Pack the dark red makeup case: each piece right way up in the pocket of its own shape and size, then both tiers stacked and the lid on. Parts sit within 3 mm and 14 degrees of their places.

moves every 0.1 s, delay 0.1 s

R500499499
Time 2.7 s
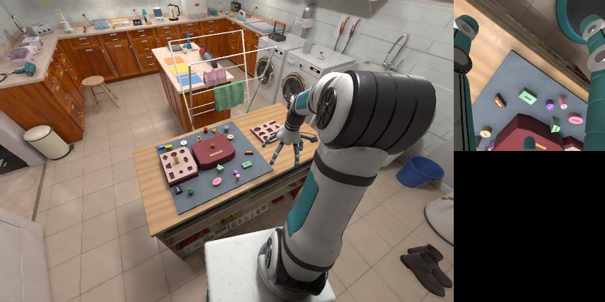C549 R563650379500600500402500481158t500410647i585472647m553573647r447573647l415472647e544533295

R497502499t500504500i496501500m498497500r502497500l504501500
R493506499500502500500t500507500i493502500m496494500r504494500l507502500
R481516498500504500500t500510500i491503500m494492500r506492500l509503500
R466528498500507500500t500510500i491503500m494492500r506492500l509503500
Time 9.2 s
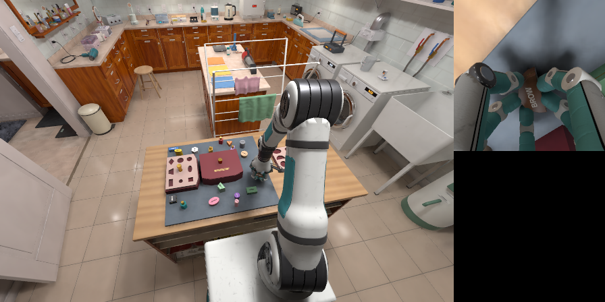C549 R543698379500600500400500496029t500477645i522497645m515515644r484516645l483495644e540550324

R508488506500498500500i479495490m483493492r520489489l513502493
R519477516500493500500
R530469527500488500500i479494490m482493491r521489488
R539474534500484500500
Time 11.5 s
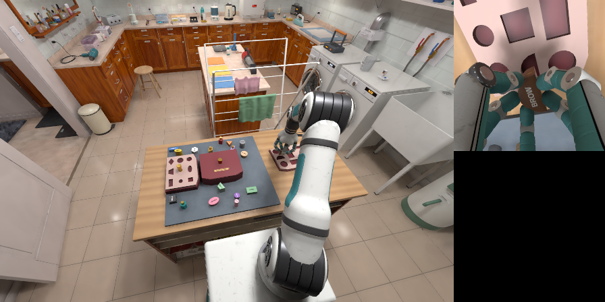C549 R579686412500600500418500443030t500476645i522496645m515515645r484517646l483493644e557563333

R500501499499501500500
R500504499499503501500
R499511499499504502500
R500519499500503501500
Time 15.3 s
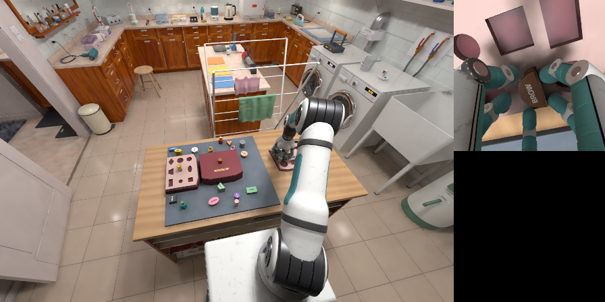C549 R579697413500600499415500448048t500468646i530491647m519525647r481527647l470490646e557569337

R500493499
R500497499
hold
hold
Rt500497501i504498502m501503501r499502501l496499502
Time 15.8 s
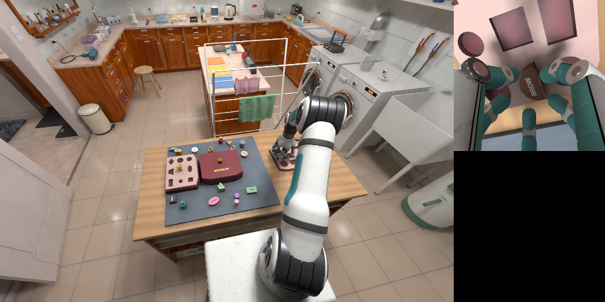C549 R579695413500600499415500448048t500468646i530491647m519525647r481526647l469490647e557568337

Rt500483505i517494504m509514504r491513504l483494504
Rt500465505i555482499m522531504r479529504l445482499
Rt500454500i565479491m528539500r473537500l435479490
Rt500461496i555482484m524533497r475535496l445482484
Rt500476495m515521495l470490486
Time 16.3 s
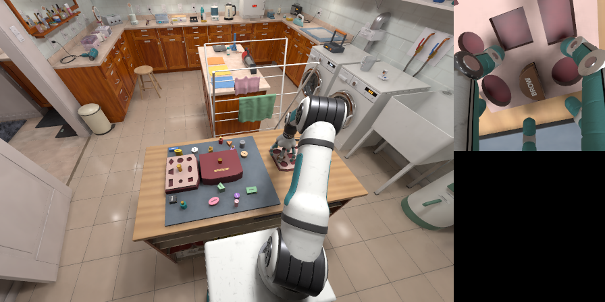C549 R579695413500600499415500448127t500427651i586472647m542558651r459557651l414472646e557568337

Rt500487497i513496492l485495491
Ri510497492l489496491
Rt500498499i508497493
R498497500t500509500i507498494m499498500r501498500
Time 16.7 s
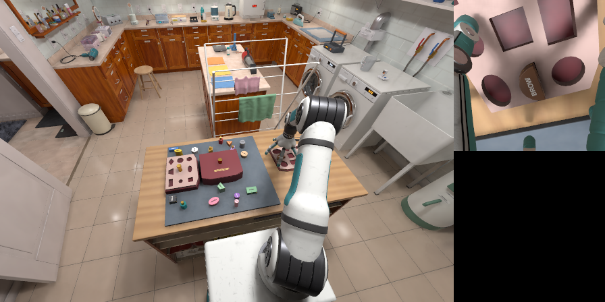C549 R579695413500600499415500448158t500409647i609465633m552572647r448572647l391464632e557568337

R495493501500499500500t500512500m497495500r503495500
R488485504500497500500t500512500m495493500r505493500
R475472509500494500500t500509499m494492499r506492499
R461462515500492500500t500506499m494492499r506492499
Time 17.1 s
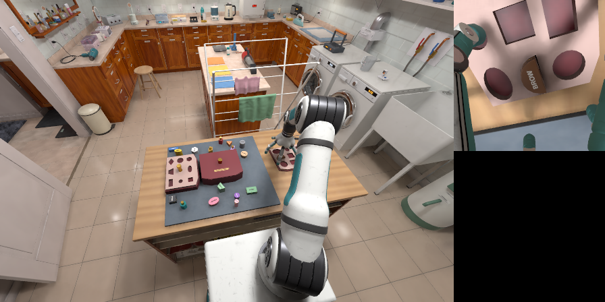C549 R575690414500600499416500445145t500422647i613464629m548566647r452566647l390464632e554565335

R451459519500490500500t500505500m494492500r506492500
R446465520501489500500t500504500m494492500r506492500
R445477521501489501500t500505500m493491500r506491500
R446488521500489501500t500506500m493491500r507491500
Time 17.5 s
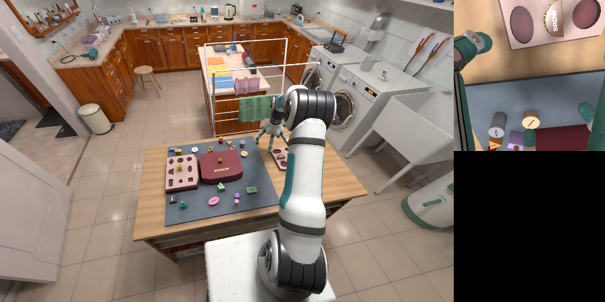C549 R554675423501600500426501433124t500429646i613464629m541556647r459556647l390464631e543562335

R446495522500489501500t500507500m493490500r507491500
R448499521500490501500t500508500m493490500r507491500
R454499518501492500500t500508500m493490500r507491500
R464499513501493500500t500508500m493491500r507491500
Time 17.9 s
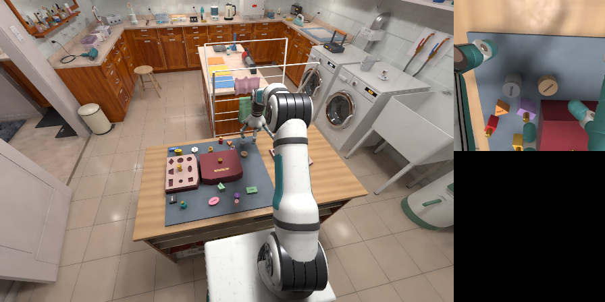C549 R532673432500600499437500422099t500438646i613464629m532544647r467545647l390464631e534569340

R478499508t500508500m493491500r507490500
R491500503500498501500t500508500m493490500r507490500
R498499501t500509500m493490500r507490500
Rt500510500m493490500r507490500
